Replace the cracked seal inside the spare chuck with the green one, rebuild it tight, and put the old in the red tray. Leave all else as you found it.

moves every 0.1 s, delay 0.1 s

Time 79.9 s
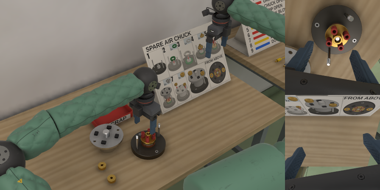C539 R572691552500600500567500574110e673668484 L497724473500600500567500426070e405669385

L506506498500510500500
L501503498500504500500
hold
L500499499
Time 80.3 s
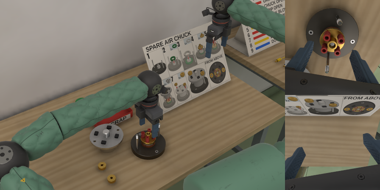C539 R572691552500600500567500574110e673668484 L499727473500600499556500417070e406672388

hold
hold
hold
L500504498
L500510498
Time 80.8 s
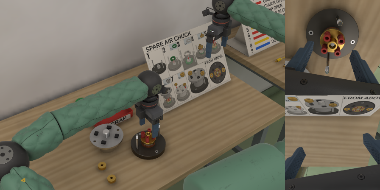C539 R572691552500600500567500574110e674668484 L500727473500600499557500418070e406672388

L500515498
L500517499
L500517499
L500514499e501509505
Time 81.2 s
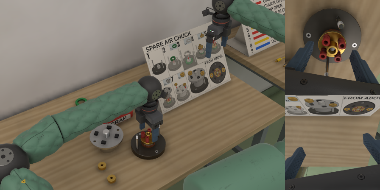C539 R572691552500600500567500574110e673668484 L500734473500600499557500418070e405676389

L500509499e502505504
L500504498
L500501498
hold
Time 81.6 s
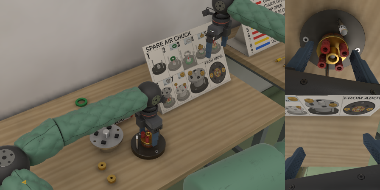C539 R572691552500600500567500574110e673668484 L500739473500600499557500418070e405678390

L500499499500501500481
hold
hold
hold
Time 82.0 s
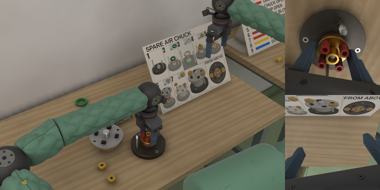C539 R572691552500600500567500574110e673668484 L499739473500600499556499417058e405678390

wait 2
L500493498
L500486498
L500477499
L500469498
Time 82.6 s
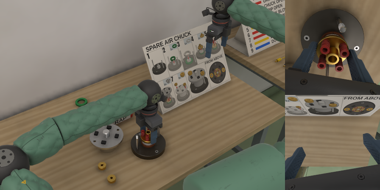C539 R572691552500600500567500574110e673668484 L499736473500600499556500417058e405677389

L497463493e501486495
L492461487e497483488
L484469475e488488479
L477483466e480497472
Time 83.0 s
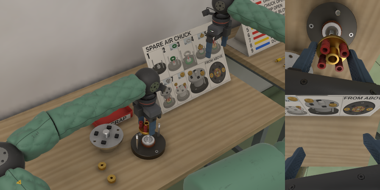C539 R572691552500600500567500574110e673668484 L497721469500600500556500417058e404670385

L474498462e475506469
L474512461500500500500e474512469
L477524465e477518474
L481531470e480522479
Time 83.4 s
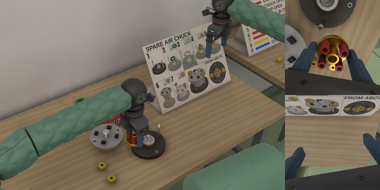C539 R572691552500600500567500574110e674668484 L486723453500600500556500417058e394670370

L487535478e484524486
L491535484e489523493
L494530490e492520497
L497523494e496515501
